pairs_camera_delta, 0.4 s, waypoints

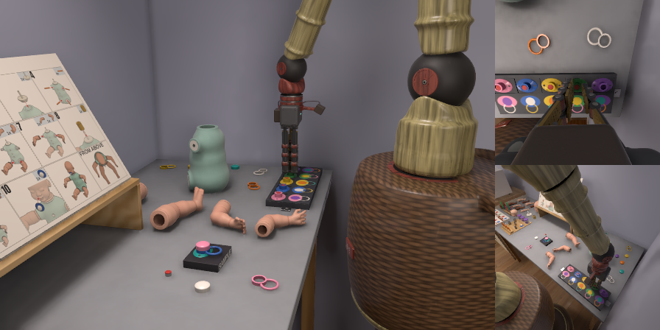R 126 0 1340, 2 96 28, 23 -28 93, 18. Base. Camera 437, -1 -96 -29

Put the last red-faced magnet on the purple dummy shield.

position x=-11 y=-47 z=-29 rotation rx=+0.5 ry=+0.0 rz=-0.4 grip=+10 | base forward=+0 left=+0 turn_left=+0.0
